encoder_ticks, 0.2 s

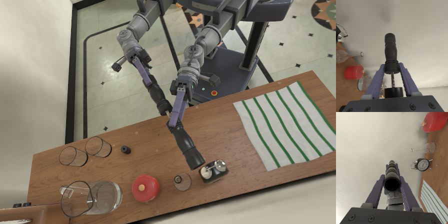R joints -1 72 75 90 -57 -168, 724 44 295, 53 85 0, -18 11 -98, 40. L joints -6 58 70 -90 -21 -1, 805 177 295, 96 26 0, 1 -1 100, 40. Torso joints 607. Camera 909 320 723, -27 -37 -89, -52 83 -20
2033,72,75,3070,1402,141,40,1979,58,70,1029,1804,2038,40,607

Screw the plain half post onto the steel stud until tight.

2034,72,75,3071,1402,146,1,1979,58,70,1027,1805,2039,30,607
